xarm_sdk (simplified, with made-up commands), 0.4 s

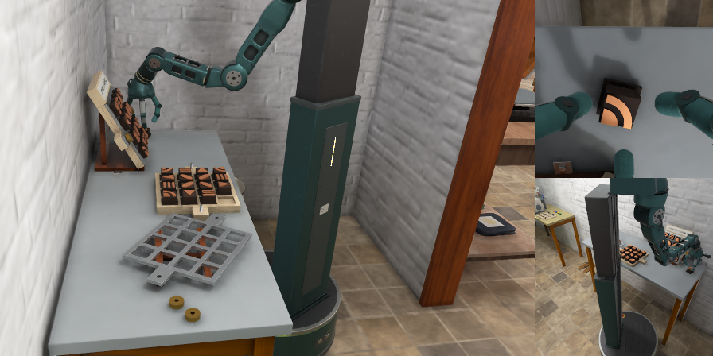R 444 306 62, -1 -8 -100, -89 -45 5, 61, tips 0 -39 152, 33 19 152, -34 19 152. Base. Camera -1014 1268 637, 60 -69 -41, -72 -69 9
arm.set_servo_cartesian([443.9, 306.1, 61.7, 177.4, -4.0, -63.0])
arm.set_gripper_position(350)
arm.move_thumb(0.0, -39.0, 152.2)
arm.move_index(33.3, 19.3, 152.3)
arm.move_middle(-33.6, 19.4, 151.9)
base.move(0.0, 0.0, 0.0)

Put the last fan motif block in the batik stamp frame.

arm.set_servo_cartesian([444.3, 306.1, 59.7, 177.4, -4.5, -63.0])
arm.set_gripper_position(348)
arm.move_thumb(0.0, -38.5, 152.1)
arm.move_index(33.4, 19.3, 152.2)
arm.move_middle(-33.1, 19.1, 151.8)
